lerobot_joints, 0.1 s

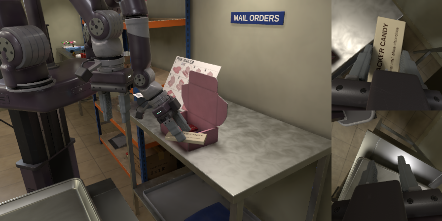R joints 3 -18 60 102 0 37 -93, 332 -203 304, 0 0 -100, 100 0 0, 41. L joints -36 45 20 110 41 -32 -5, 454 -4 172, 58 0 -82, 0 -100 0, 54. Torso joints 944. Base. Camera 659 -740 560, -31 87 -37, 95 32 -4
{"right_j1.pos": 2.8, "right_j2.pos": -18.3, "right_j3.pos": 60.0, "right_j4.pos": 101.6, "right_j5.pos": 0.0, "right_j6.pos": 36.6, "right_j7.pos": -92.7, "right_grip.pos": 44, "left_j1.pos": -36.1, "left_j2.pos": 45.5, "left_j3.pos": 20.5, "left_j4.pos": 109.7, "left_j5.pos": 40.5, "left_j6.pos": -31.8, "left_j7.pos": -5.1, "left_grip.pos": 58, "t1.pos": 944.4, "forward.pos": 0.0, "left.pos": 0.0, "turn_left.pos": 0.0}

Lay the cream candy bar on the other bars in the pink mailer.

{"right_j1.pos": 2.8, "right_j2.pos": -18.4, "right_j3.pos": 60.0, "right_j4.pos": 101.6, "right_j5.pos": 0.0, "right_j6.pos": 36.6, "right_j7.pos": -92.7, "right_grip.pos": 44, "left_j1.pos": -36.1, "left_j2.pos": 45.4, "left_j3.pos": 20.5, "left_j4.pos": 109.7, "left_j5.pos": 40.6, "left_j6.pos": -31.8, "left_j7.pos": -5.1, "left_grip.pos": 56, "t1.pos": 944.4, "forward.pos": 4.6, "left.pos": -11.0, "turn_left.pos": 5.9}
